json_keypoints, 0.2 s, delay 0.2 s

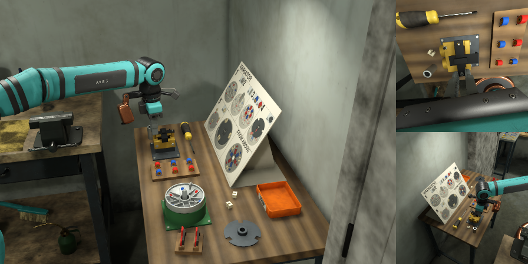R 530 460 95, 0 0 -100, 36 -93 0, 15. Camera 748 -791 826, -4 86 -51, 100 4 -2
{"arm": {"points": [529.3, 459.6, 214.5, 523.3, 476.2, 94.5, 535.9, 443.2, 94.6]}}

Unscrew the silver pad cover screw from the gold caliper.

{"arm": {"points": [530.3, 460.3, 214.4, 541.4, 473.7, 94.3, 519.0, 446.4, 94.4]}}
